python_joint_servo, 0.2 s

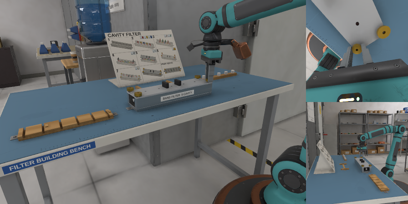R joints -31 -20 125 0 75 124, 390 197 73, 0 0 -100, 100 -6 0, 25. Camera -412 554 295, 93 -13 -36, -15 -99 -4
arm.servo_j([-0.537, -0.346, 2.178, 0.002, 1.307, 2.171])
arm.gripper.move(0.025)

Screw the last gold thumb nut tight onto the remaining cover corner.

arm.servo_j([-0.536, -0.347, 2.178, 0.003, 1.309, 2.196])
arm.gripper.move(0.000)
